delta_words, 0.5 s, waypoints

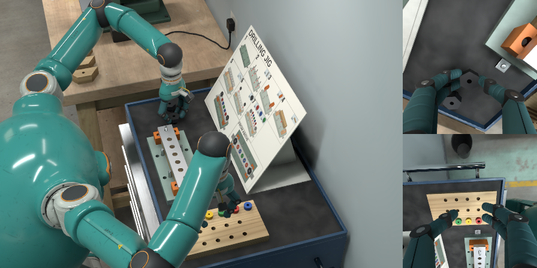R 13 1181 963, 0 100 1, -96 1 -28, 43, tips 0 -31 146, 12 30 147, -12 30 147. L -107 1285 1445, 0 100 1, -70 1 -72, 28, tips 0 22 145, 12 -22 146, -12 -23 146. Base. Camera 1313, -1 69 73, 100 2 0

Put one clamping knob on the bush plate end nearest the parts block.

R right 0t500500500i500500500m500500500 L right 22 up 37 near 29 cw 3 close 15t500489496i500509497m500509497 B500500500
